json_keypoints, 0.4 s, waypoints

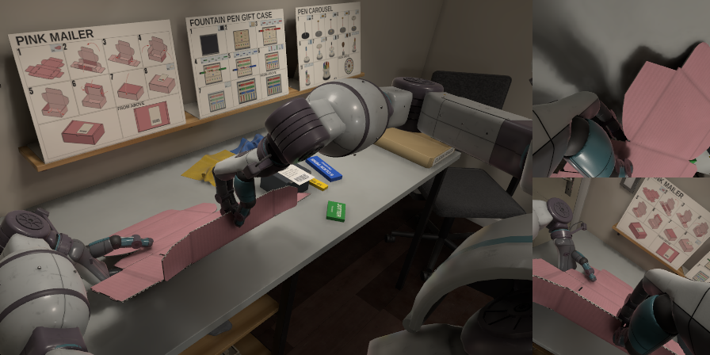R 592 40 244, -4 -1 -100, 100 -1 -4, 0, tips 21 48 153, 29 64 154, 6 66 154. L 751 149 98, -32 -95 5, 21 -2 98, 23, tips 22 -36 153, 29 -80 154, 6 -78 154. Base. Camera 109 525 763, 55 -65 -52, -72 -69 10
{"right": {"points": [596.6, 41.0, 363.5, 582.0, 40.2, 244.0, 602.0, 40.0, 243.2], "thumb": [20.6, 47.8, 152.5], "index": [28.8, 64.4, 154.4], "middle": [6.1, 65.5, 154.2]}, "left": {"points": [789.8, 262.8, 91.6, 755.7, 149.0, 119.1, 746.5, 149.8, 77.0], "thumb": [21.8, -35.9, 153.0], "index": [29.4, -80.4, 154.1], "middle": [5.6, -78.3, 154.2]}, "base": [0.0, 0.0, 0.000]}

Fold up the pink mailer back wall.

{"right": {"points": [596.6, 41.1, 363.6, 582.1, 40.4, 244.0, 602.1, 40.2, 243.3], "thumb": [23.9, 76.7, 140.5], "index": [28.8, 43.9, 144.5], "middle": [6.8, 56.9, 149.0]}, "left": {"points": [789.4, 262.6, 87.2, 755.3, 149.1, 112.6, 746.9, 149.3, 80.8], "thumb": [20.9, -40.7, 153.0], "index": [29.3, -75.6, 154.1], "middle": [5.6, -70.7, 154.2]}}
